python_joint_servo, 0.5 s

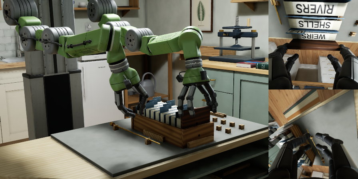R joints -7 50 27 23 160 118 -98, 688 -52 162, 0 35 -94, -39 -86 -32, 13, tips 18 -15 147, 18 14 146, -18 15 147, -18 -15 146. L joints 0 52 16 31 151 103 59, 751 178 136, 23 -4 -97, -1 100 -4, 126, tips 18 77 145, 18 -72 145, -18 -53 149, -18 53 149. Torso joints 716. Base. Camera 1613 -688 446, -81 56 -19, 57 82 -3
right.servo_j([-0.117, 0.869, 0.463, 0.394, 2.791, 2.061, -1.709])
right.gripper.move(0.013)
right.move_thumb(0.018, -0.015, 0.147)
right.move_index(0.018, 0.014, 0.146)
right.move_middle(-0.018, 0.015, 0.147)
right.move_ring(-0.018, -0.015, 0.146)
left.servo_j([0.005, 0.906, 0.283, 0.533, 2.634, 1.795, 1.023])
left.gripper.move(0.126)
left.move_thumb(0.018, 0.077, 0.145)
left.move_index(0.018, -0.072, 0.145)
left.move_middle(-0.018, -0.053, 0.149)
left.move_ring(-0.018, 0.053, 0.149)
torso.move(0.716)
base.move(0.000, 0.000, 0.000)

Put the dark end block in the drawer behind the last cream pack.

right.move_index(0.018, 0.015, 0.146)
right.move_middle(-0.018, 0.014, 0.147)
left.servo_j([-0.008, 0.903, 0.281, 0.534, 2.606, 1.787, 1.036])
left.gripper.move(0.118)
left.move_thumb(0.018, 0.069, 0.148)
left.move_index(0.018, -0.055, 0.149)
